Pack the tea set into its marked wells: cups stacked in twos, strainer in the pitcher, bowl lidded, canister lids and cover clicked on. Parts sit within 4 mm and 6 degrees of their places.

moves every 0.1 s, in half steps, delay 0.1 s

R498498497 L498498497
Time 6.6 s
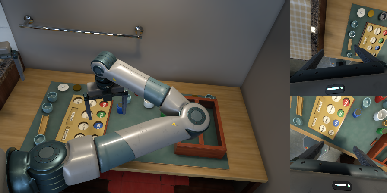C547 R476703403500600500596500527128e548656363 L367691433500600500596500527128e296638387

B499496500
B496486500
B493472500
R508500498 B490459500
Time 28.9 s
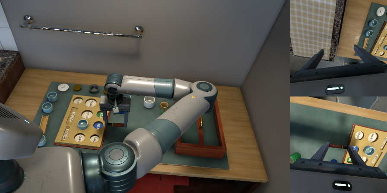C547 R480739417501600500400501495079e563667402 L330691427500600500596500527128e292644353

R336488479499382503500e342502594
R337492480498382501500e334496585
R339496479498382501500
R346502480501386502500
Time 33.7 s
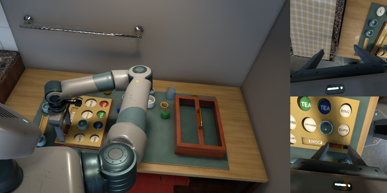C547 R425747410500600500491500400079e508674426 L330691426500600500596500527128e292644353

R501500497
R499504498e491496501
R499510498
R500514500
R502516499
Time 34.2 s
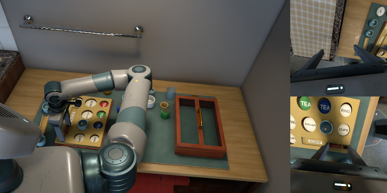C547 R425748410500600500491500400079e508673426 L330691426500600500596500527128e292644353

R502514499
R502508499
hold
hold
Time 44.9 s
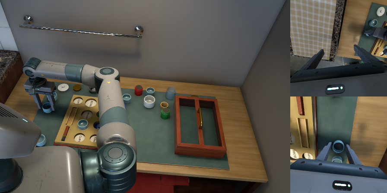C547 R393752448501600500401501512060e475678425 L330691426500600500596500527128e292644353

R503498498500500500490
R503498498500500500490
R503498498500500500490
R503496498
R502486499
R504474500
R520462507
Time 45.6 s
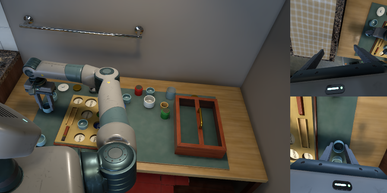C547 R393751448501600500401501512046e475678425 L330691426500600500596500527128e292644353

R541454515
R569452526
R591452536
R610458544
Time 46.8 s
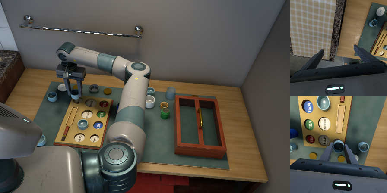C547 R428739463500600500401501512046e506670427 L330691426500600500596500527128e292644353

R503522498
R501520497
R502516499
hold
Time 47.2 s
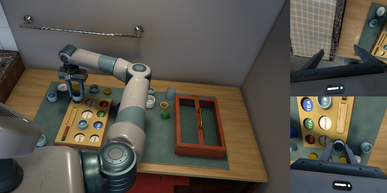C547 R429743463501600500401501512046e506672427 L330691426500600500596500527128e292644353

hold
hold
R501498497
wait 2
R499500498
R498506497
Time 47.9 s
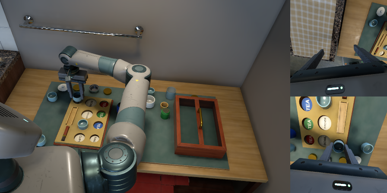C547 R429744463501600500401501512046e506673427 L330691426500600500596500527128e292644353

R498514497
R501522497
R502526499
R502524499
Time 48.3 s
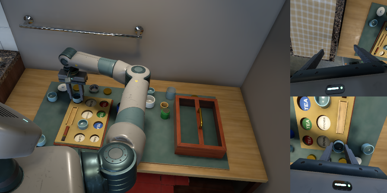C547 R429747463501600500401501512046e506674427 L330691426500600500596500527128e292644353

hold
R502506496501500502500
hold
hold
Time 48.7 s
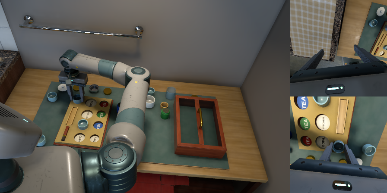C547 R429749463500600500401500512046e506676426 L330691426500600500596500527128e292644353

hold
R503500498
R503498498
hold
R502502496
R501500497
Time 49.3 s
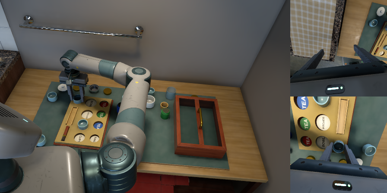C547 R429750463500600500401500512046e506676426 L330691426500600500596500527128e292644353

hold
hold
R502498499500500500510
hold
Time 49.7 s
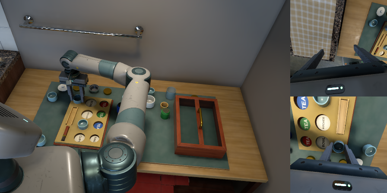C547 R429750463500600500401500512046e506676426 L330691426500600500596500527128e292644353

hold
hold
R501486497
R501466497
R488450500
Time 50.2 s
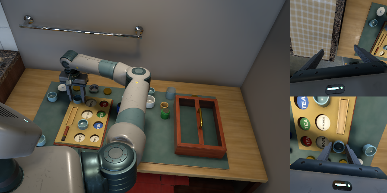C547 R429750463500600500401500512056e506676426 L330691426500600500596500527128e292644353

R467446503
R432454508
R396466513
R370480516500500500504
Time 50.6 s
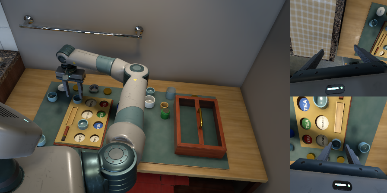C547 R425742464500600500401500512056e502672427 L330691426500600500596500527128e292644353

R360492518
R372502515
R398508512
R432514508
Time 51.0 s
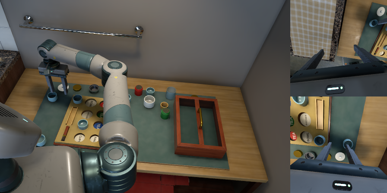C547 R404740467500600499401500512060e479670427 L330691426500600500596500527128e292644353

R465516504
R487518501
R497514499
R499510498
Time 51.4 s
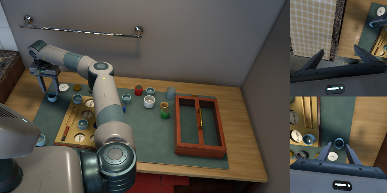C547 R395743468500600500401501512060e469671425 L330691426500600500596500527128e292644353

hold
hold
hold
R503498498
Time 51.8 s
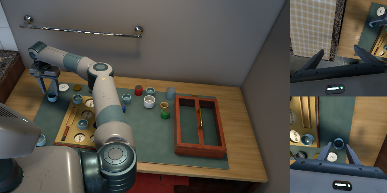C547 R394744468500600500401500512060e469672425 L330691426500600500596500527128e292644353

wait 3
R504518495
R503536493
R503544493
R502536496
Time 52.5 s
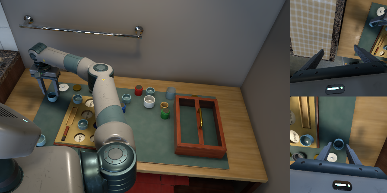C547 R395747467500600500401500512060e469674425 L330691426500600500596500527128e292644353

R503520498
R503508498500500500460
R503502498500500500460
R503500498500500500460
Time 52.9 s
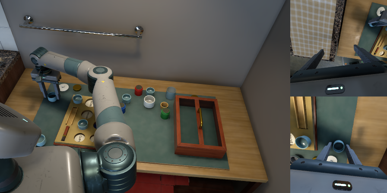C547 R395751467500600500401500512046e469676424 L330691426500600500596500527128e292644353

R503500498500500500490
R503500498500500500490
R503500498500500500490
R503496498
R503482498
R508462498
R526438496
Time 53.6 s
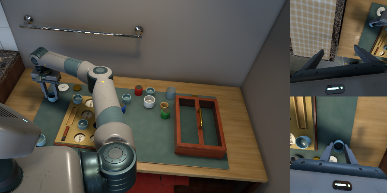C547 R395751467500600500401500512046e469676424 L330691426500600500596500527128e292644353

R551426493
R590424486
R622430481
R639442480
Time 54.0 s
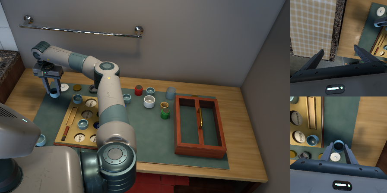C547 R401741466500600501401500512046e477671427 L330691426500600500596500527128e292644353

R641460479
R619478481
R591492485
R557506490
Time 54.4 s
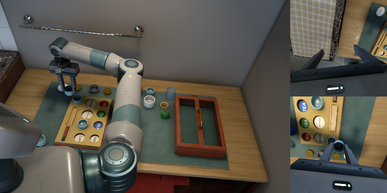C547 R422734464500600501401500512046e500668428 L330691426500600500596500527128e292644353

R529514494
R511520496
R503522498
R502520499
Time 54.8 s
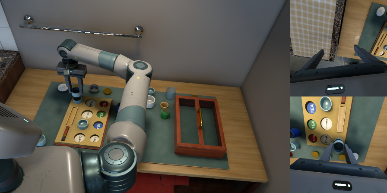C547 R429736463500600500401500512046e507669427 L330691426500600500596500527128e292644353

R501516497
R501508497
hold
hold
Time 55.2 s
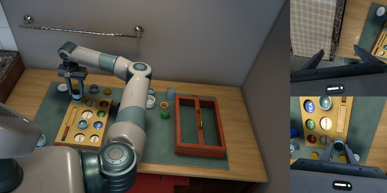C547 R429739463500600500401500512046e507671427 L330691426500600500596500527128e292644353

hold
R502500499
R502504499
R502512499
R501518497
R501518497
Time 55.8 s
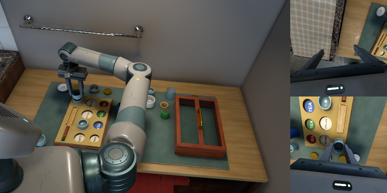C547 R429740463500600500401500512046e507671427 L330691426500600500596500527128e292644353

R501516497
R502510499
hold
hold
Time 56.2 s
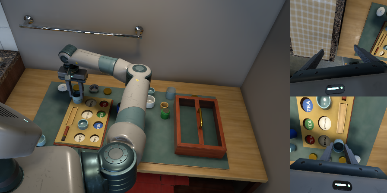C547 R429743463500600500401500512046e506673427 L330691426500600500596500527128e292644353

hold
R502500499500500500511
hold
hold
hold
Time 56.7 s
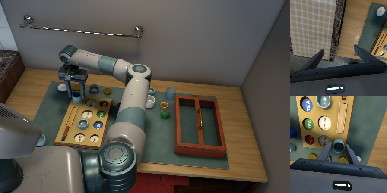C547 R429743463500600500401500512057e506673427 L330691426500600500596500527128e292644353

R501486497
R501466497
R514450501502498499500
R536446506503492501500
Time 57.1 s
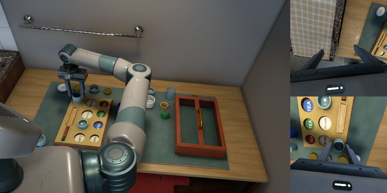C547 R429741463500600500401500512057e506672427 L330691426500600500596500527128e292644353

R568452513504484500500
R604460522507478500500
R631472529509472499500
R650482534512466500500e622482467
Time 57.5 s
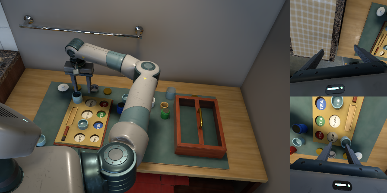C547 R440733465500600503400500504057e514668426 L330691426500600500596500527128e292644353

R659490536512464500500
R661496537513462502500
R661500537513464502500
R661506537511464503500
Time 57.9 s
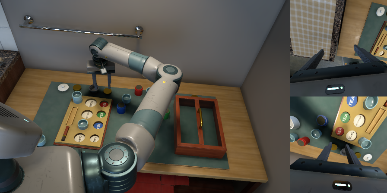C547 R465732472498600510401500484057e535665420 L330691426500600500596500527128e292644353

R661508537511464503503
R661512537511462503500
R661514537512462505500
R660516538512462505500
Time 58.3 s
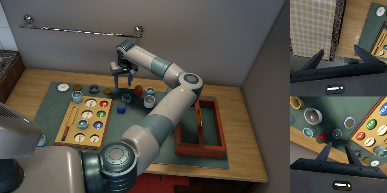C547 R491734478494599515407500464060e554666409 L330691426500600500596500527128e292644353

R656518535512464505500e571500439
R648522533512466505500
R628522528510470506500
R601524521509476504500
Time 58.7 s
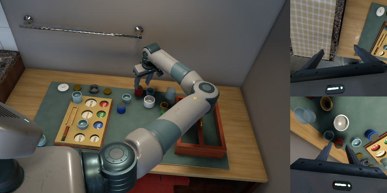C547 R515737484488597519416500446060e567666399 L331691426500600500596500527128e292644353

R568526513505484501500
R535524507
R514522501
R502516499
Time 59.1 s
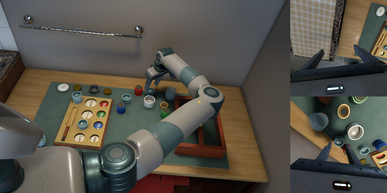C547 R526742486484597520421500439060e571668395 L331691426500600500596500527128e292644353

R499510498
hold
hold
hold
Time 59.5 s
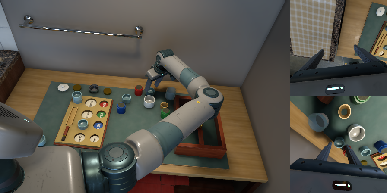C547 R527744487485597520421500439060e570669395 L331691427500600500596500527128e292644353

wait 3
R496496498
hold
hold
R498496497
hold
hold
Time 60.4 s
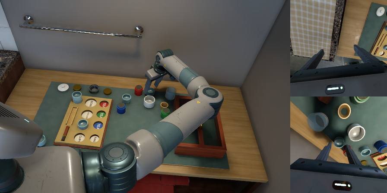C547 R526744486485597520421500439060e570669395 L331691427500600500596500527128e292644353

hold
R500518496
R499536494
R499542494
R500534496
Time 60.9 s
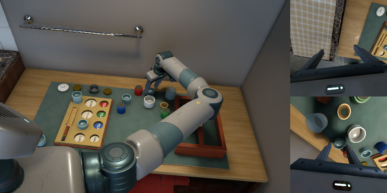C547 R526747486485597520421500439060e570669395 L331691426500600500596500527128e292644353

R500520496
R500510496501500502460
R498502497501500502460
R499498498500500500460
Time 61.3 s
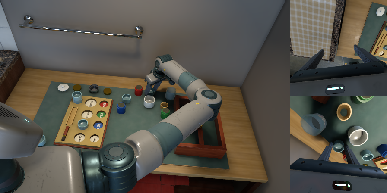C547 R526751486484597520421500439046e570671394 L331691427500600500596500527128e292644353

R499498498500500500490
R499498498500500500490
R499498498500500500490
R499494498
R499478498
R499456498
R499432498
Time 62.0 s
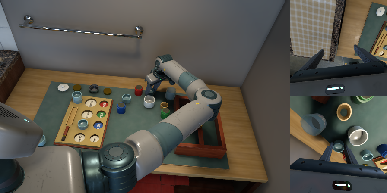C547 R526751486484597520421500439046e570671394 L331691427500600500596500527128e292644353

R496420493500498500500
R482416481500490500500
R461422462500480500500
R432434436500466500500
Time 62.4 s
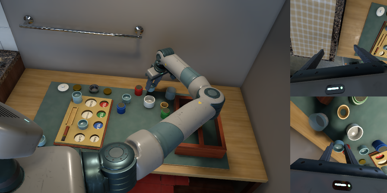C547 R526740485484597520422500438046e571668394 L331691426500600500596500527128e292644353

R408446415500454500500e509478492
R389460396500444500500
R379472386498438501500
R375482379498434501500
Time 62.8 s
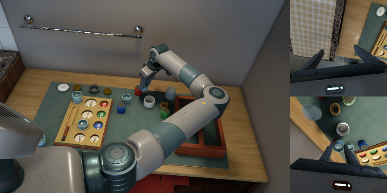C547 R513730474480597517437501422046e574664391 L331691426500600500596500527128e292644353

R375490379498432501500
R374498377498432501500
R374502377498432501500
R374506377498434501500e461510540
